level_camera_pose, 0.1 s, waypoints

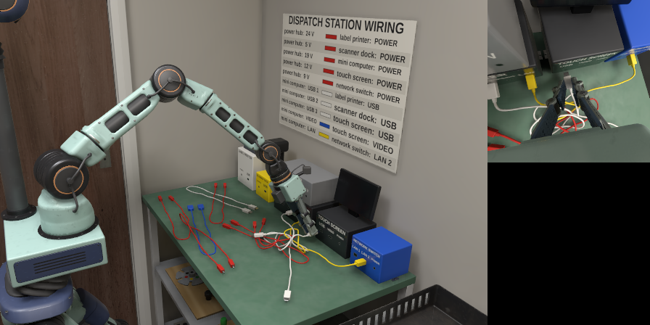R 209 671 1215, 48 87 -6, 45 -31 -84, 16. Base. Camera 730, 0 35 94, 100 -1 0
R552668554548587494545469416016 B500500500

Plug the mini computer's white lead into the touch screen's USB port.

R553668553530595510547495412008
